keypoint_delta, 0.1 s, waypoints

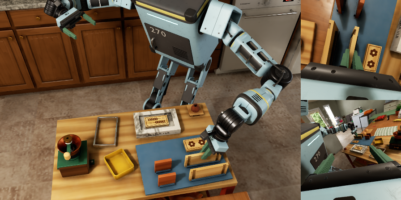R -306 731 1184, 77 20 -60, -63 13 -77, 110. L 214 1010 689, -38 92 -8, -20 0 98, 11. Base. Camera 1081, 0 71 70, 100 0 0

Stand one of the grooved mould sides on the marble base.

R500500500500499500500501500 L500460500502500489498500511 B500500499
